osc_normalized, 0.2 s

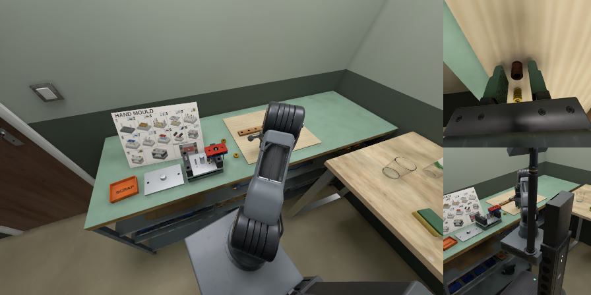R 410 -370 39, 0 1 -100, 99 -16 0, 34. Base. Head -28 48. Camera 10 129 696, 59 -31 -74, -47 -88 0

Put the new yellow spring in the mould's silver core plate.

[-0.034, -0.107, 0.152, 0.000, 0.000, 0.000, 0.29, 0.000, 0.000, 0.000, 0.000, 0.000]
